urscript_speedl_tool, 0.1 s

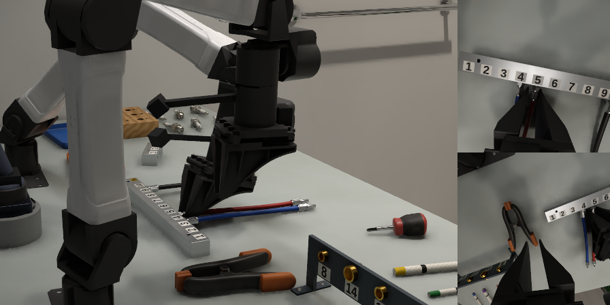R -3 359 983, -2 100 -1, -30 0 95, 21. L -60 459 1137, -23 96 -18, -46 6 89, 19. Camera 1278, 1 30 95, 100 -2 0

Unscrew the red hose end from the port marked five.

speedl(in_tool([0.000, 0.000, 0.000, 0.00, 0.00, 0.00]), a=5) # right
rq_move(184) # right
speedl(in_tool([-0.016, 0.007, -0.018, 1.37, -0.07, 0.38]), a=5) # left
rq_move(190) # left
